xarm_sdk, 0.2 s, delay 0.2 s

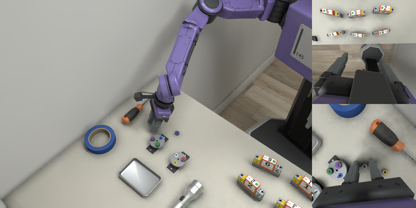R 686 -217 19, 31 -13 -94, -38 -92 0, 31. L 398 231 229, 0 0 -100, 0 -100 0, 94. Camera 1011 392 985, -31 -55 -78, -83 56 -6
right.set_servo_cartesian([685.8, -217.0, 18.9, -179.8, -19.8, -22.7])
right.set_gripper_position(281)
left.set_servo_cartesian([397.6, 231.3, 229.5, 180.0, -0.1, 0.0])
left.set_gripper_position(850)

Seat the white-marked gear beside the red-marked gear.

right.set_servo_cartesian([685.8, -216.9, 16.9, -179.7, -19.9, -22.7])
right.set_gripper_position(1)
left.set_servo_cartesian([397.5, 231.5, 229.5, 179.9, -0.1, 0.0])
